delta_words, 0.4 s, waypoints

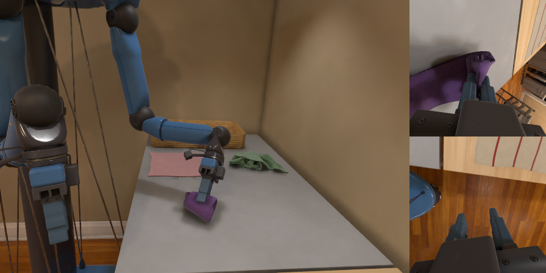R -244 322 440, 16 97 -17, 41 -23 -88, 40. L 19 438 789, -22 74 -64, -25 -67 -70, 11. Base. Camera 1306, 2 28 96, 100 -6 0

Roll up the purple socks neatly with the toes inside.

R down 1 L right 1 down 20 away 26 tipnear 14 ccw 22 tipleft 2 close 5 B500500500
